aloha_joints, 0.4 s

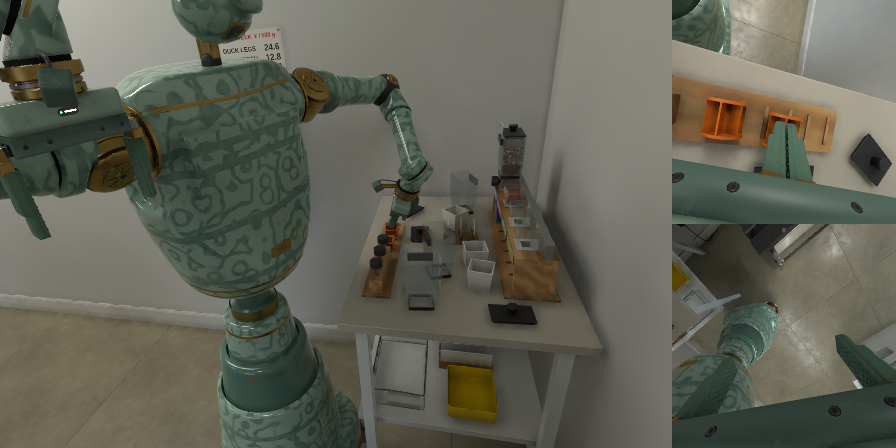R joints -36 99 84 132 -119 156 173, 250 -341 456, 0 0 -100, 0 -100 0, 110. L joints 45 85 -85 121 102 -93 -88, 174 424 63, -44 9 -89, -35 90 26, 1. Torso joints 387. Base. Camera 730 -490 610, -58 68 -45, 79 61 -10
[0.784, 1.485, -1.490, 2.112, 1.776, -1.628, -1.543, 0.01, -0.620, 1.722, 1.474, 2.306, -2.082, 2.719, 3.012, 1.00, 0.387, 0.000, 0.000, 0.000]

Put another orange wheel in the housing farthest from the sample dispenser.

[0.885, 1.567, -1.375, 2.218, 1.958, -1.809, -1.278, 0.00, -0.622, 1.723, 1.474, 2.305, -2.080, 2.716, 3.015, 1.00, 0.387, 0.000, 0.000, 0.000]
